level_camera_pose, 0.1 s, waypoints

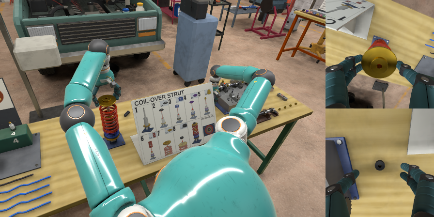R 334 796 1011, -1 100 0, -90 -1 -43, 94, tips 0 -56 145, 12 55 146, -12 55 146. L -213 566 716, 0 100 1, -76 1 -65, 73, tips 0 45 146, 12 -44 147, -12 -45 147. Base. Camera 850, 4 64 76, 100 -6 0
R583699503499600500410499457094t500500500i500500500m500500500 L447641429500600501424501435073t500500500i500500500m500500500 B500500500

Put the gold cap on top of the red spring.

R584699503499600500410499457094i500501500 L447649429502600502424503435058t500482498i500514499m500514499
